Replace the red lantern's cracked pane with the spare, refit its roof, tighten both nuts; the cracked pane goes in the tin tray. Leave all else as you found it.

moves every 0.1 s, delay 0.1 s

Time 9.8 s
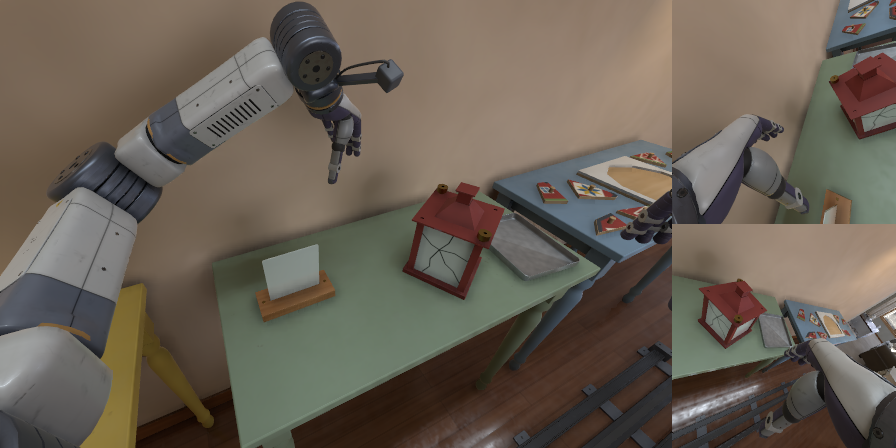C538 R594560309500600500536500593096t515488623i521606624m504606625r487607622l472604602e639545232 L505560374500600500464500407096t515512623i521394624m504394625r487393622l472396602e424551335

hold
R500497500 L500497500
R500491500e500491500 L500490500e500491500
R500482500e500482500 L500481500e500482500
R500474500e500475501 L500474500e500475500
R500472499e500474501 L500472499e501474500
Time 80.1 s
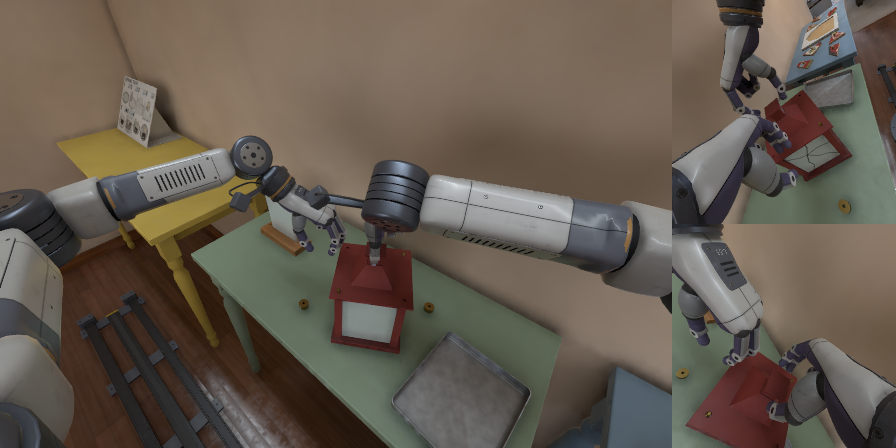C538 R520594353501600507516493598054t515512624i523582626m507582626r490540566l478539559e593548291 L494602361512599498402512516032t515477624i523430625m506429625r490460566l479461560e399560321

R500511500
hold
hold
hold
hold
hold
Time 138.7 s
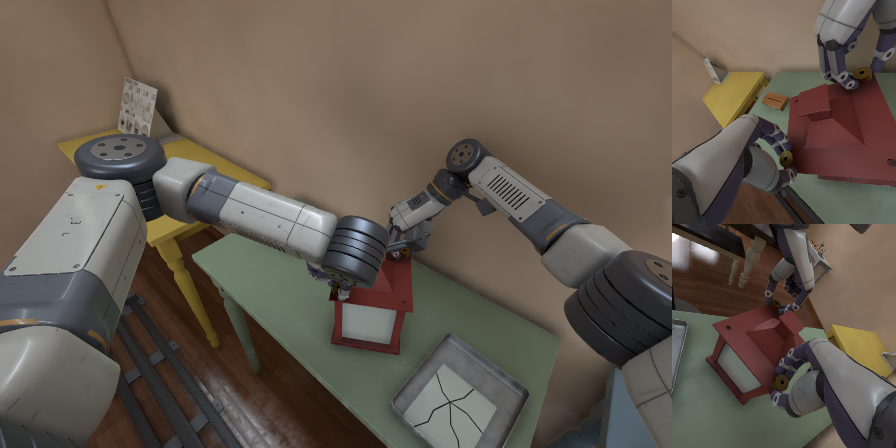C538 R539609367500600500401500485021t515528624i524565625m506565626r490540566l479539559e580563296 L503609341500600500532500405022t515472624i524435625m506436625r490460566l478461559e432548337

R500500501500511500500t501517494i499492497m499491496r500500498l500500498 L500500501500511500500t501487496i499505499m500505498r500500499l501499499
R500500500500521500500t503530488i498485495m499485493r500500497 L500500501500521500500t503470488i498513496m499513494r500500497l501499498
R500500500500536500500t504533485i497484493m499484492l501500497e546504481 L500500501500535500500t506457477i497521492m499520490l501500497e463496489
R500500500500547500500t504531486i497483494m500485493r500500497 L499500501500546500500t505458477r500500497l501500497
R500500500500550500500t504530487m500486494r500500497l501501498 L499499501500550499500t505460479m499519491r500500497
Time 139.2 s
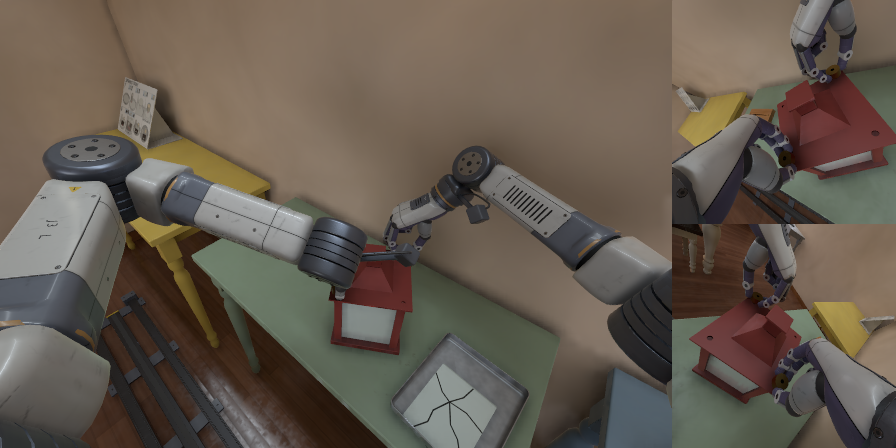C538 R539610367501600500402501521015t515533623i524563625m506562624r490540563l479539557e591565292 L503610341499600500497500400015t516468623i523439624m506438624r490460563l479461557e424547335

R499500501500548501500t504527489i497484495l500500498 L499499501500549499500t504463482i497516494m499518492r500500497l500500498e453500476
R499500501500546501500t503524491i497487496m500488496r500500497l500500498 L499500502500546499500t503467485i498514495m499515493r500500497l500500498
R500500501500545501500t503520493i498490497m500492497l500500498 L499500502500545500500t501473489i499511496m500512495r500500497l500500498e469496480
R499500501500543500500t502513496i499493498m500495498r500501497l500501498e503495498 L500500501500544500500t499479492i499508497m499509496l500499498
R500500501500541500500t502508498i499495499m500497499r500501497l500501498 L500500501500542499500t498487496i499505499m500506498r500499497l500499498
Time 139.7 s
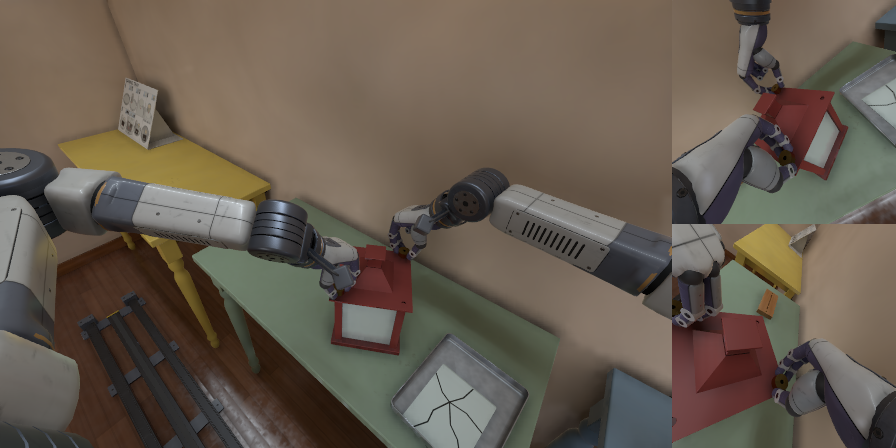C538 R540610367500600500446500584015t515532624i524563625m506562625r490540559l479540554e606559284 L503610341499600500426499432015t517468624i524438625m505438624r490460559l479461554e404548324

R500500502500541500500t502506499i499497499m500498499l500501498 L500500501500540499500t498490497i499503499m501505498l500499498
R500500501500540500500t502504499i499498499m500499499r500501499 L500500502500539499500t499488497
R500500501500540500500m500499500r500502500 L500500502500539499500t499486496i499505499m500506498r500499499l500499499
R500500501500540500500t502507498i499497499l501500501 L501500502500539499500t500481494i499508498m500509497r499498499e507513506
R500500502500540500500t502511497i498495499m500496499e473496515 L501500501500540500500t500477492i499510497m499511496e512524510
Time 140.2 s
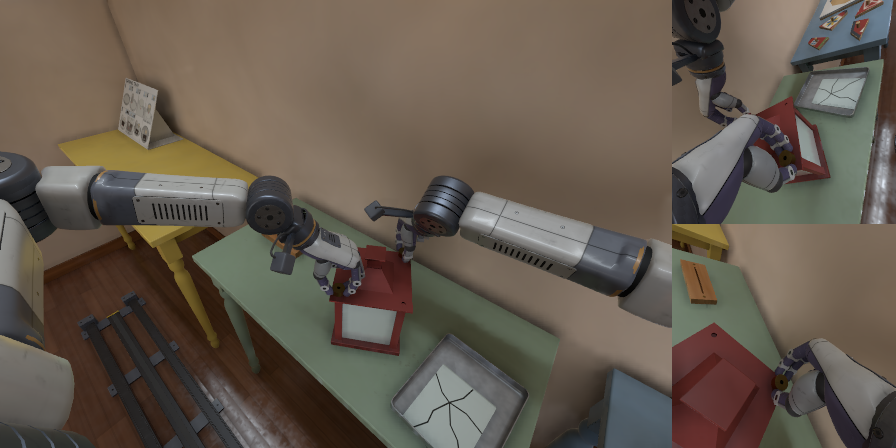C538 R539610367500600500511500599018t515530624i524563625m506562625r490542557l478541552e601558287 L503610341500600500400500494017t516469624i523437625m506437625r490459557l478459551e400547322

R500500502500546500500t503518495i498492498m500493497 L500500501500547500500m500512496l500499500
R500500502499552499500t503519494i498491497m499492496r500500499l500500499 L500501501499552500500t500478492i499508497m499511496
R500501501499557499500m500493497l500501499 L501501501499556500500t499481494m500510496r500499500
R500500501499553499500t504517495i499493498m500494498r500501499e448504516 L501500500500552500500t499483495i499506498m499508497
R501500500500534500500t505515496i499494499m500495499 L501500500500534500500t499485496
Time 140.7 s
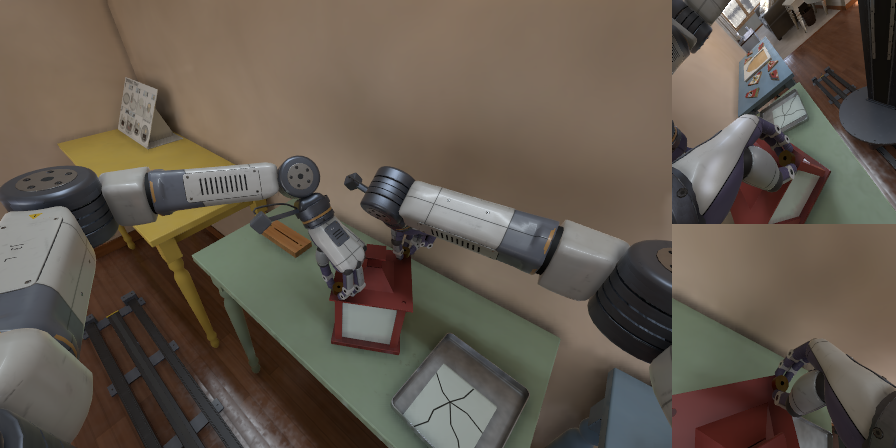C538 R539610367500600500581500559016t513530624i523561625m506561625r490542557l478542552e584558295 L503610341500600500428500570016t516469624i524438625m506437625r490457556l478458551e411556329

Ri499495498r500501499l500500499 Lt499486496i499505499m500507497
Rt506513496i499495498m500495498 Lt498487496i499504499
Rt505511498i499496499m500497499 Lt498489496i499503499m500505498
Rt504508498i499497499m500498499 Lt498491497i499502499m500504498
R500500501499498500500t502504500i500499500m500499500 L501501500500498501500t499495499i500501500m500502499
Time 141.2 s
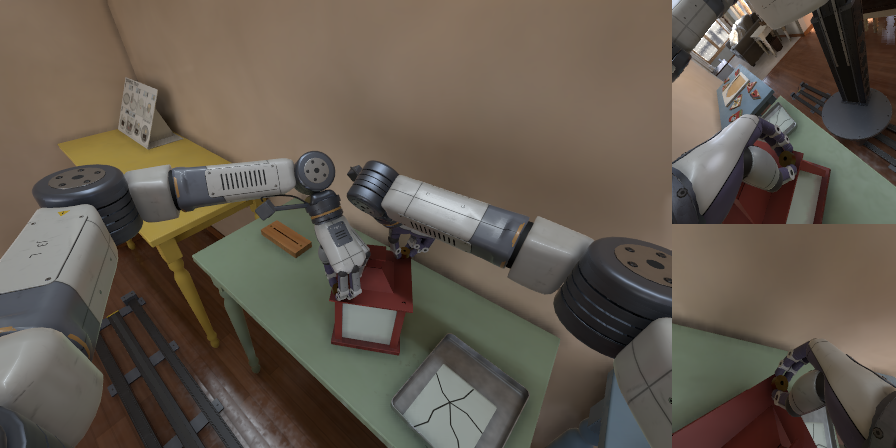C538 R539610367500600501591500541017t514530624i524562625m506561625r490543556l478542551e576559297 L503610341501600500444501583017t515470624i524438625m506437625r490457556l478458551e418557332

R500501501499494500500t499500500i500500499m500500501 L501501500500494501500t501500500i501500500m501500500
R501501501499480500500t500498500i500502500m500502500 L500501500500479501500t500502500i500498500m500498500
R501501501499461500500t500496500i500504500m500504500e537494489 L500501501500460501500t500503500i500495500m500496500
R501501500499448500500t501496499i500506500m500507499r500498502l501499502 L499501501500449500500t500505500i500493500m499494500r500501502l500501502
R501500499499446500500t501496499r500499504l501498505 L500499500501447500500t500504500r500503504l500501503
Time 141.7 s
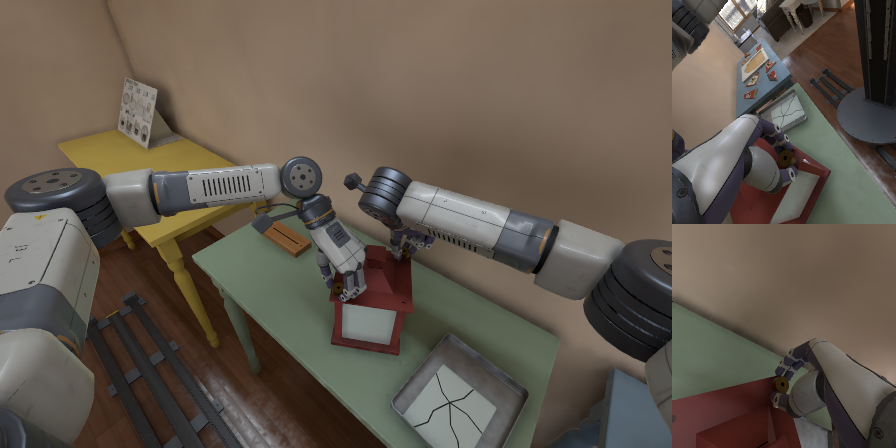C538 R539610367500600500571499571024t514526625i524565625m506564626r490543556l478542551e582558295 L503610341499600500418500557024t515473624i524434625m507434625r490457556l478458551e412557329

R501500498499449500500i500503500r500498507l500499504e541499481 L500499499500450500500t500502500i500497500r500502507l501502505e473485482
R500500499499454500500t501500500l500499503 L501499499500454499500i499500500m500499500l501501503
R500501500500457501500m501500500r500500504l501498503 L500500500500457499500m500501500r500500504
R500501500500459501500r500500502l501498503e522503486 L500500500500459500500r500500502l501501503e494489495
R501501500500460501500r500500502e517498489 L500500500500461500500r500500502e500492500
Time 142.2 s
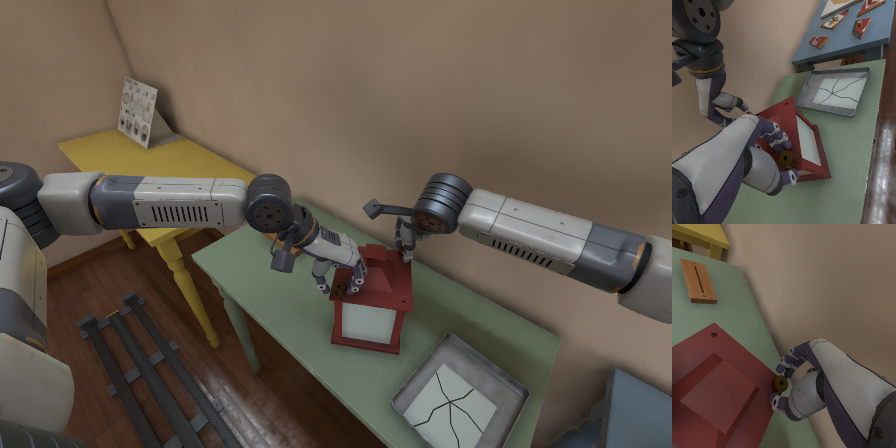C538 R539609367500600500497500600030t515524624i524569625m506569625r490541563l479539556e601557287 L503610341500600500402500480030t515476625i523431625m506431625r490459564l478460556e400550321

R501499500500461501500l500500502 L501500500500461500500r500500502
R501500500500461501500r500499502 L500500500500460500500l500500502
R501501501499459500500 L500500501500458500500e519500513
R500500501500457500500l500501501 L501499501500457499500
R499500500500455500500 L501500501501455500500e536497521
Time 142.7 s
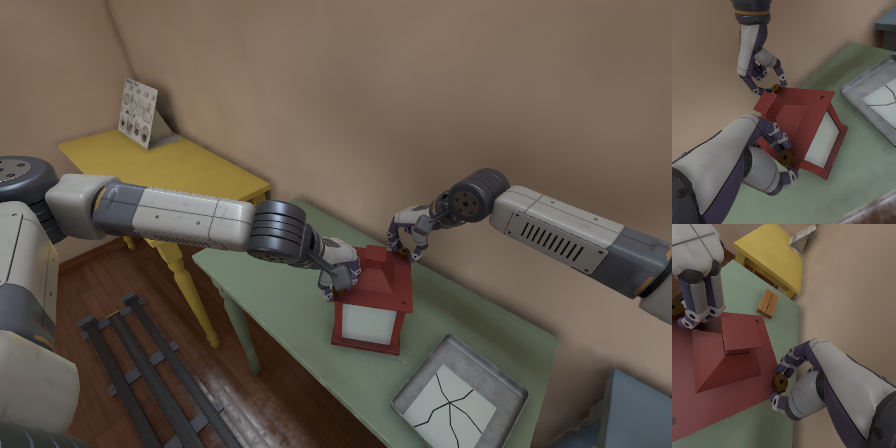C538 R539610367500600499435501576030t515524624i524569625m507569625r490540566l479538559e606560284 L503610341500600499437499422030t515476625i523431625m506432625r490460566l479461560e403549324

R500500500500453500500 L501500501500453500500
R500500500500452500500e464506520 L500500501500452501500
R500500500500453501500 L500499501500453501500
R499501500500455500500 L500500500500455501500e549498516
R499501500500466500500e453489518 L500501499500466501500
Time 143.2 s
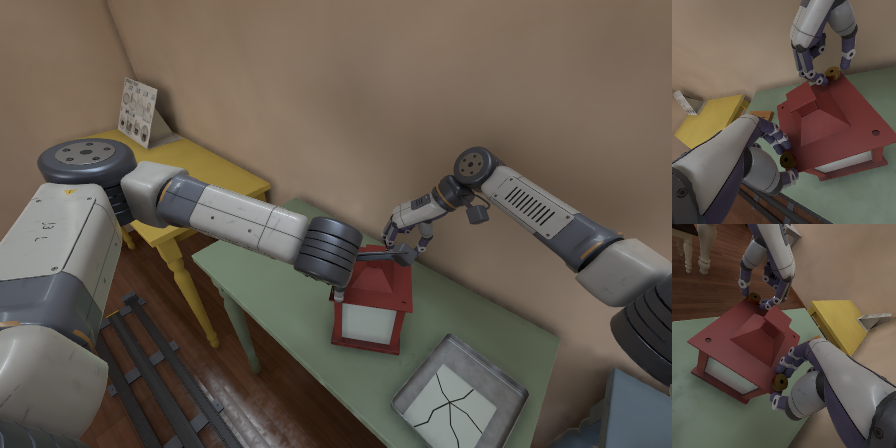C538 R539610366500600499400500507030t515524624i524569625m507569625r490540566l479539560e592565291 L503610341500600500511500401030t515476625i523431625m506432625r490460566l479461560e423548334

R500499500501483500500 L500500500500483501500
hold
R501500499
hold
hold
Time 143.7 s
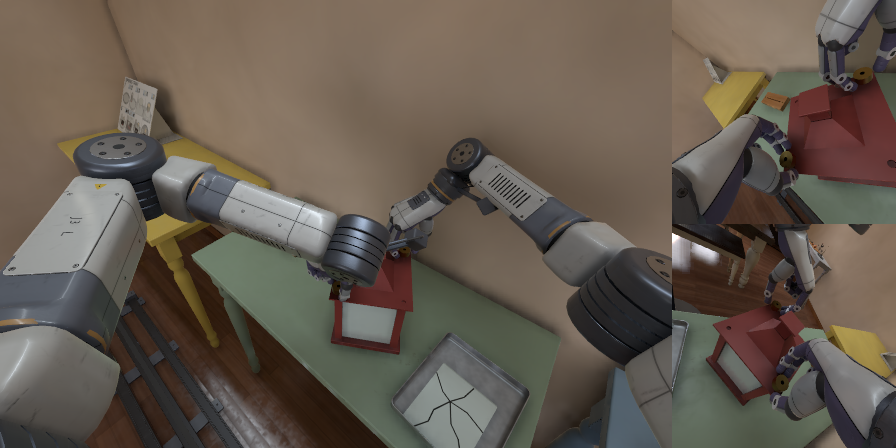C538 R539609367500600500401500484030t515524624i524569625m507569625r490540566l479539560e580562296 L503609341500600500533500405030t515476625i523431625m506432625r490460566l479461560e432548337

hold
hold
R500500500
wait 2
Rt500504500i500496500m500495500 Lt500494500i500503500m500505500
L500500499
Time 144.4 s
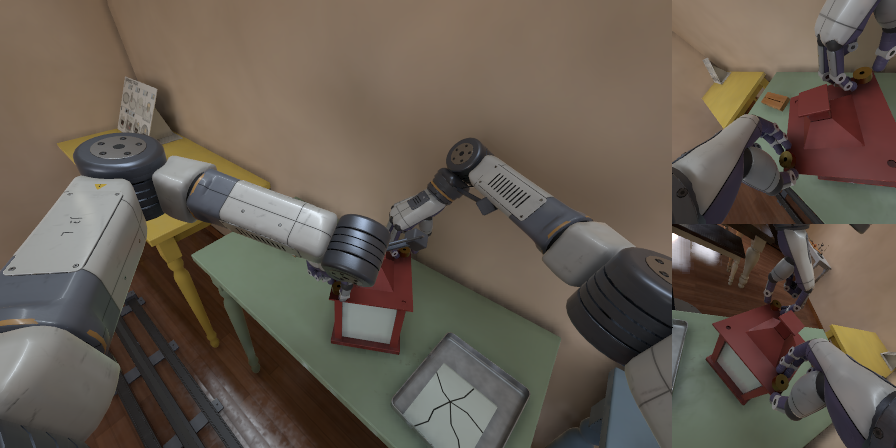C538 R539609367500600500401500484030t515524624i524569625m507569625r490540566l479539560e580562296 L503609341500600500532500405029t515476625i523431625m506432625r490460566l479461560e432548337

R500500500500501500500i500496500m500495500 L500500499500501500500i500503500m500505500
R500500501500503500500t500503500i500496500m500497500 L500500499500503500500t499500500i500503501
R500500501500511500500t500503500 L499500500500511500500t500501500i500503501e490494497
R500500500500521500500t500499500i500501500 L499500500500521500500t500494498i500501499m500503499
R501501499500536500500t501517495i498493498m499492497r500500498l500500499 L500500500500536500500t501482495i499506498m500508497r500500498l500500498
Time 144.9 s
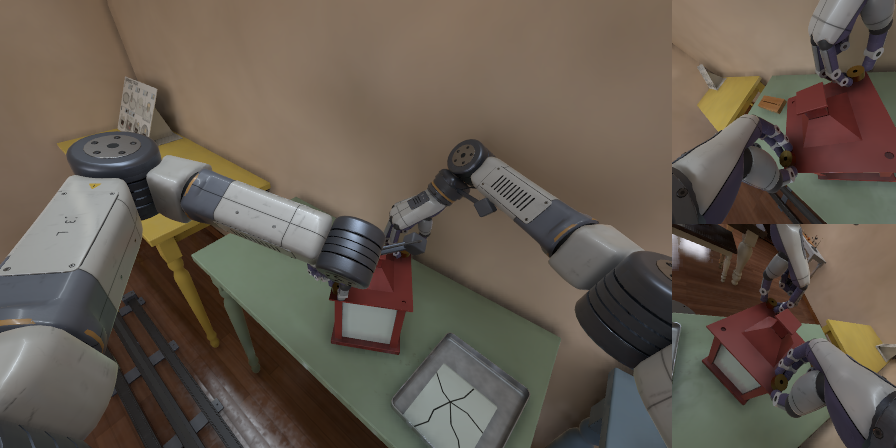C538 R539609367500600500400500494020t515528624i524563625m507563625r490540566l479539560e583562295 L503609341500600500523500403021t515472625i523436626m506437625r490460566l479461560e431547336

R501501500500547500500t504532486i497485494m499484492r500500497l500500497 L500501500499547500500t501481495i499506498m500508497r500500497l501500497
R500500500500550500500t505538482i497481492m499481490l501500497e543491478 L500500500500550499500t501481494i499508498m500509497e448500478
R499499500500547500500t505534484i498482493m499482491r500500497 L500500500500547499500t501479493i499509497m500510496r500500497l501499497
R500499500501545501500t504533485r500500497l501501498 L500500501500545500500r500500497
R500499500501544501500t504530487i497485495m497483493l500500498 L500500501500543500500t501481494l500500498e470498481
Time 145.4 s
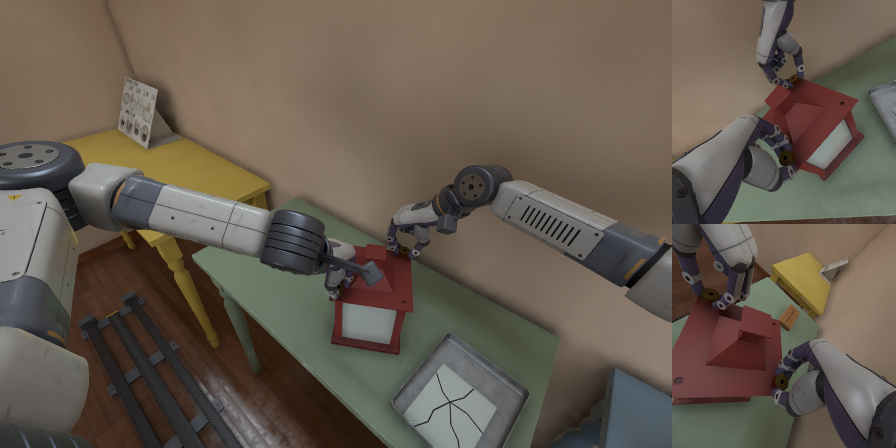C538 R540610367501600500423501564015t514531623i525561624m508562625r491540563l479539557e603561286 L503610340499600500450500414016t516468624i523437625m506438625r490460562l479460556e410547328

R499499500500543501500t505525491i497488497m498487495r500500497l500500498e504493497 L500500500500542499500t501482494i499507498m500509496r500500497l500500498
R499499501500541501500t505517494i497492497m499491496l500500498 L500500500500541499500t500483494l500500498
R500500502500540500500t505512496i498494498m501494497r499500497l500501498 L500500500500540500500t500485495i499506498m500507497r500499497l500499498
R500500501500539500500t504509498i498496499m501496499l500501498 L501500500500539500500t500487496i499505499l500499498
R500499501500539500500t504507498i499497499m500498499r500501498l500501498 L501500500500538499500t500488496r500499498l500499498
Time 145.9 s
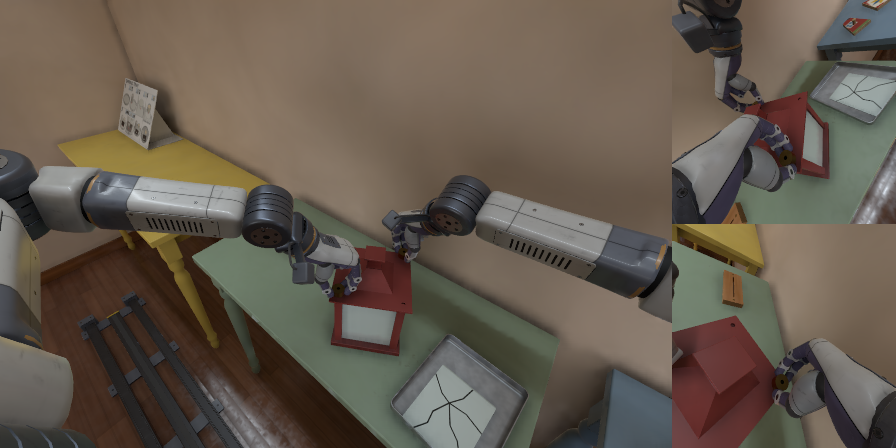C538 R539611366500600500483500599016t514530623i524562625m506561625r490540559l479540553e605557285 L503611341499600500406499467016t516468624i524437625m506438625r490459558l479459553e400546321

R500499501500539500500t503510498i499495499m500496499 L501500500500539499500r500499498e507515506
R500500501500541499500t503511497m500496498l500501499 L500500500500541500500i499504498l500499499e510525509
R500500501499546500500t503514496i498494498m500495498r499501499l500501499e464498519 L500500500500546500500m500506498r500499499e518528514
R500500501499552500500t504514496 L500500499500551500500t500486496i499505498r499498499
R500500501499556500500r499501499 L500500499500555500500t500482494i499507498m500509496
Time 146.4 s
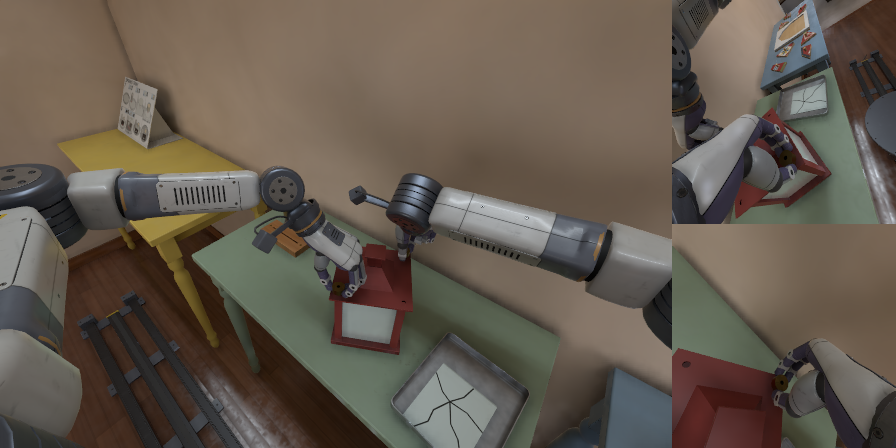C538 R539610367499600500552500585016t514529624i524561625m506561625r490541557l478542551e593555291 L503610341500600500407500537017t516469624i523436625m506438625r490458556l478458551e404553325

R500500501500553499500i499496498r500502499e448505517 L500500499500553500500t501478492i499509497m499511495
R500499500499535499500 L500500499499535500500m499512495
R500499500499516499500t505516496i499495499m500495498 L500500499499515500500
Rt506518494i499493498m500493497 Li499508498m500510495
Rt506520494i499492498
